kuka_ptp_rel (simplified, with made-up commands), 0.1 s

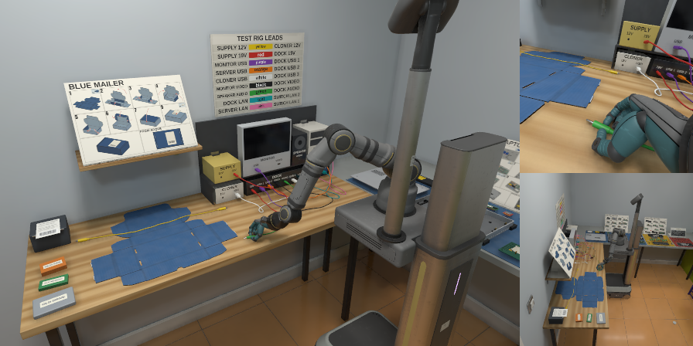R joints -66 57 1 100 61 -35 22, 339 456 -5, 12 57 -82, 98 -19 1, 2, tips 16 27 90, 16 47 91, 5 37 62. Torso joints 580. Base. Camera -639 969 753, 80 -45 -40, -50 -87 -1

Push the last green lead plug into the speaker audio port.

GRIP(0.0)
SET_thumb({thumb_x 0.5, thumb_y 8.9, thumb_z -4.2})
SET_index({index_x 1.3, index_y -5.5, index_z -4.1})
SET_middle({middle_x 0.0, middle_y 0.0, middle_z -1.4})
